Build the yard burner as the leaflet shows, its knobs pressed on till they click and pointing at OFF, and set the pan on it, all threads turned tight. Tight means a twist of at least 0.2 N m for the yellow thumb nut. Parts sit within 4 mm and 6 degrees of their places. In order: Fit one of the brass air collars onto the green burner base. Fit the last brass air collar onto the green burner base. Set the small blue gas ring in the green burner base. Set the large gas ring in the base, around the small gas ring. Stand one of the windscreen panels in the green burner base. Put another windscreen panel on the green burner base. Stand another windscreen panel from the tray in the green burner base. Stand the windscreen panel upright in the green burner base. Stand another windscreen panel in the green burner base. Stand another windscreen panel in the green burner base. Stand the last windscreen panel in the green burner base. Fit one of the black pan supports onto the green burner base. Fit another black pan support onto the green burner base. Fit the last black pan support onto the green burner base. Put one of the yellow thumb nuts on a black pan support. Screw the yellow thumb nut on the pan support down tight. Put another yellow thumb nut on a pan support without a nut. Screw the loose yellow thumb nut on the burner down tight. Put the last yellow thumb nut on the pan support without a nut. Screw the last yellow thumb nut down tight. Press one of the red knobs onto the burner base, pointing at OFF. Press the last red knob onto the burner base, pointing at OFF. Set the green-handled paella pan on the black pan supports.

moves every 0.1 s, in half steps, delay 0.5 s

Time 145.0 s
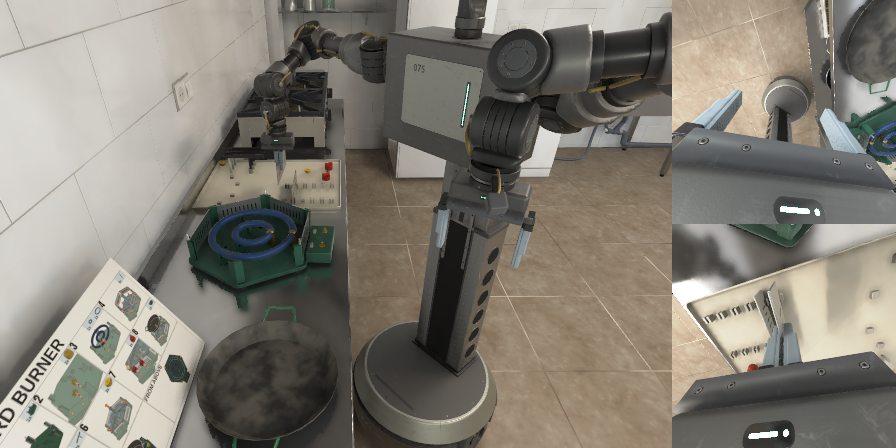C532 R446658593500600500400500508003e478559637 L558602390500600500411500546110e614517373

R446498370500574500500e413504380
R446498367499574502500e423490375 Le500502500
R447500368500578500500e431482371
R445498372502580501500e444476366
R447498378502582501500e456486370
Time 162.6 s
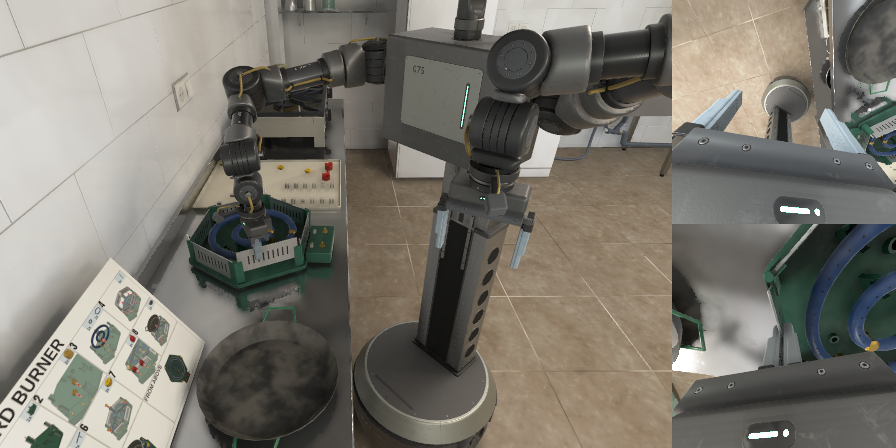C532 R445674480500600500457500590003e438573533 L557602389500600500411500546110e615518373

hold
hold
hold
hold
R500500500500500500500
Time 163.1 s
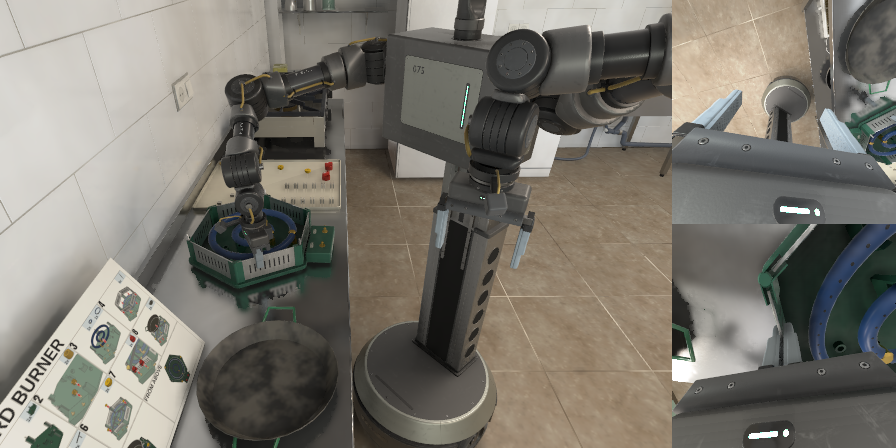C532 R445680480500600500457500590003e439578531 L557602389500600500411500546110e615518373

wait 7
R500500500500500500516
hold
hold
hold
hold
R500488500
R500468500
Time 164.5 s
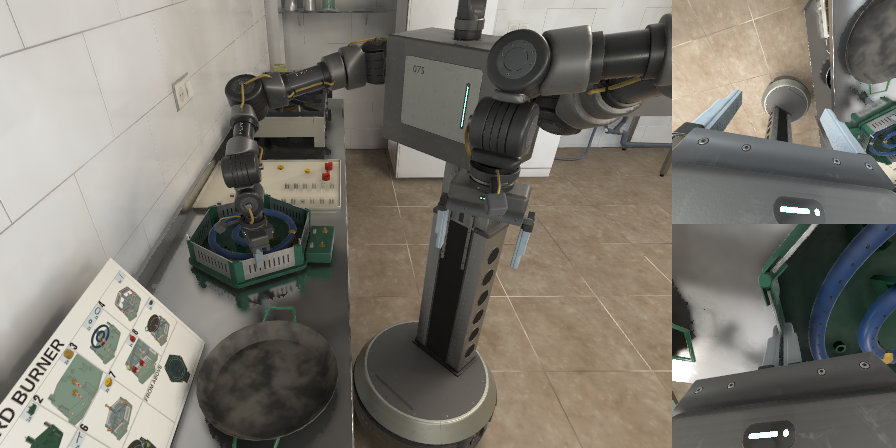C532 R445680480500600500457500590007e439579531 L557602389500600500411500546110e615518373

R500450500
R503440502
R508446503
R515460504
R518478506500500500500
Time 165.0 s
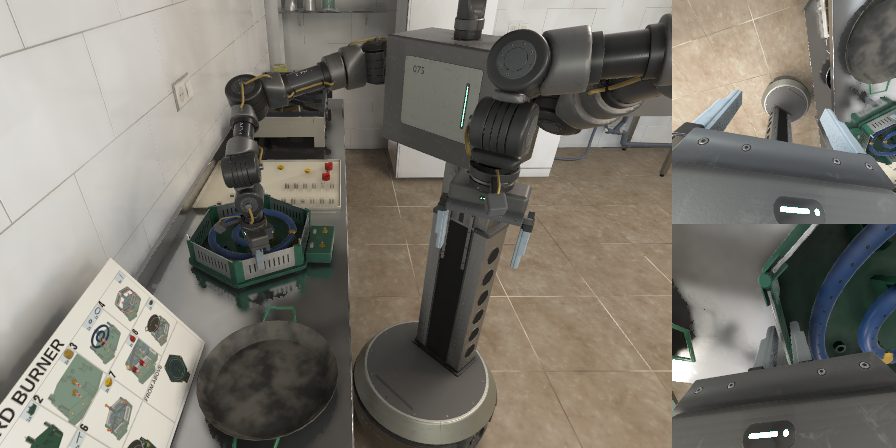C532 R445680480500600501457500590019e439578531 L557602389500600500411500546110e615518373

R518486503
R515492504
R510494503
R508496503
hold
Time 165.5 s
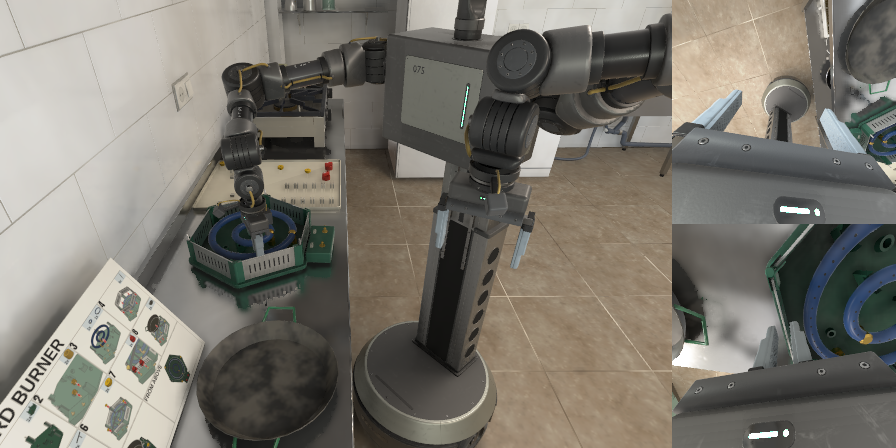C532 R446668480500600500457500590019e438571533 L557602389500600500411500546110e615518373

hold
hold
B500500503
B500500510
B500500521
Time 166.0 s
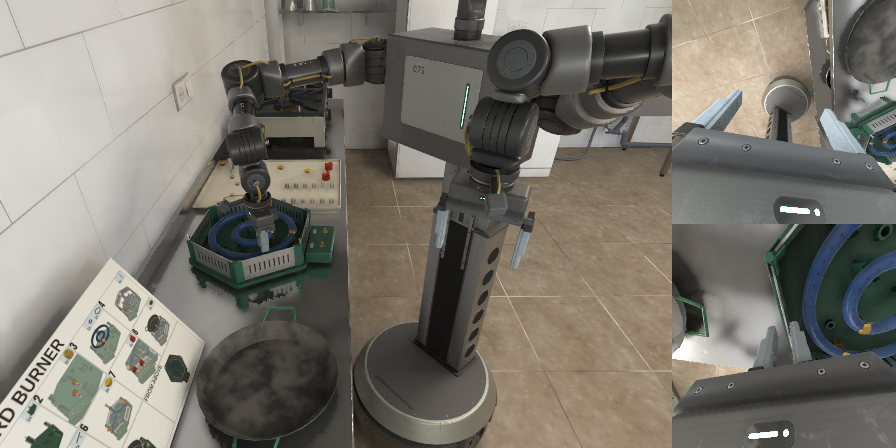C532 R449665481500600500457500590019e437570534 L557602389500600500411500546110e615518373

R504498498 B500500533
L504500498 B500500543
B500500552
R502500497 L504500498 B500500559
R501500498 L503500500 B500500566
B500500572
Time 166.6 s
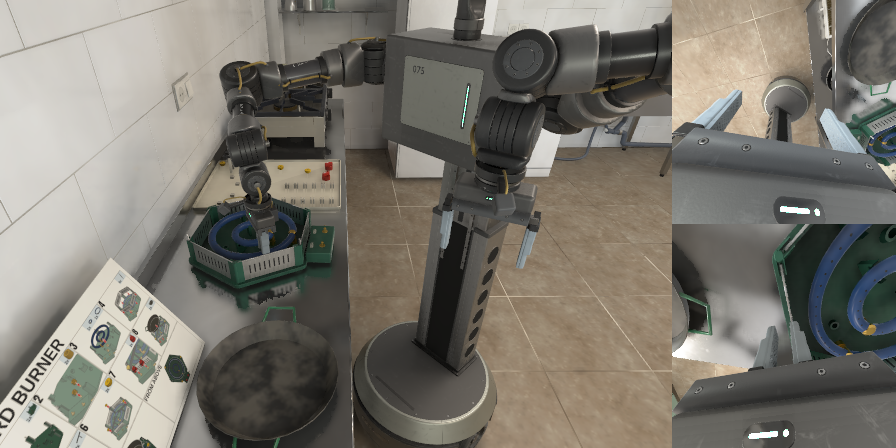C532 R450665478500600500454500589019e437570530 L561602389500600500410500544110e619518374

B500500577
R501498498500498500500 B500500580
L503500502 B500500581
B500500582
B500500581
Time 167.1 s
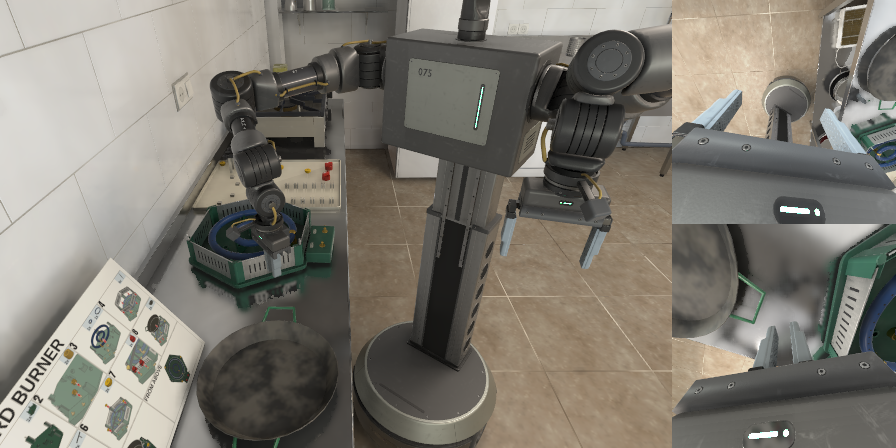C532 R461665452500600500438500578019e438570500 L587602387500600500403500525110e647518384

B500500576
B500500572
B500500567
R499500502 B500500560
B500500552
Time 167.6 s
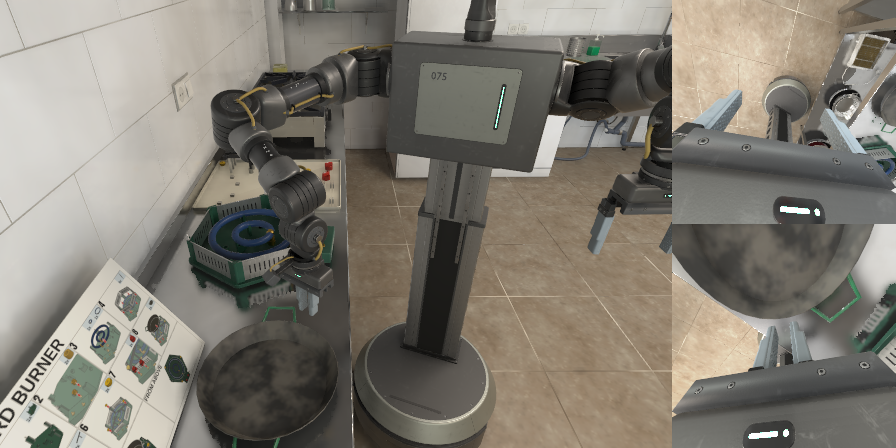C532 R487665418500600500417500556019e450570458 L626602393500600500400500496110e684518408

R498500503 L498498499 B500500543
R496500502 B500500534
L496500499 B500500523
R497500500500502500500 L496500499 B500500512
R497502500 L496500499 B497500503
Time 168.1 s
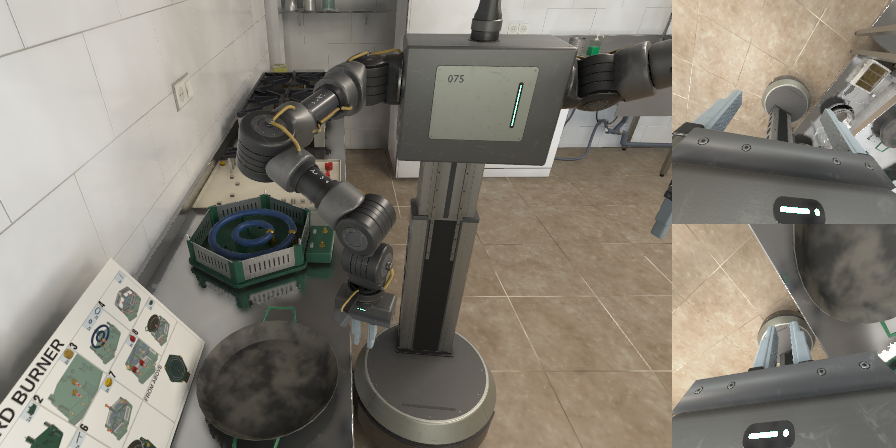C532 R516665397500600500405500533019e470570426 L657602408500600500405500470110e709518437

R497502500 B489500500
B478500499
B466500500
R500492510 B455500500
B446500500
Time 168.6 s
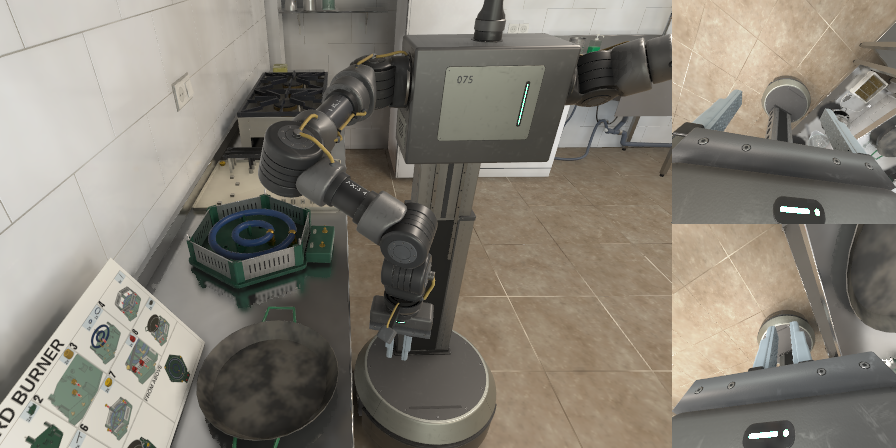C532 R530665390500600500402500522019e481570413 L669602417500600500408500460110e717518451

B440500500
B436500500
B434500500
B435500500
B437500500
